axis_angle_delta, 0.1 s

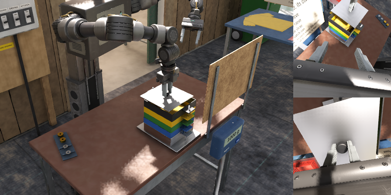R 545 -101 258, 0 0 -100, 16 99 0, 27. L 488 209 399, 20 -67 -71, -96 -28 0, 71. Base. Camera 1163 -1184 1049, -47 69 -55, 82 57 1

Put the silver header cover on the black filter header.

right position: 0.3 2.0 -1.1; rotation: 0.47 -0.88 -0.05 0.1; gripper: 0.0
left position: 0.0 0.0 0.0
base: 0.0 0.0 0.0
